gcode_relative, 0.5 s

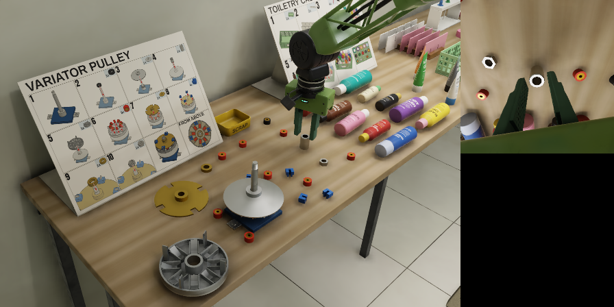R 959 -273 835, 0 0 -100, 100 9 0, 32. Base. Camera 486 640 1495, 50 -64 -58, -79 -62 0

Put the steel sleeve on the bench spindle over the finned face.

G91 G1 X0.0 Y-0.2 Z-14.2
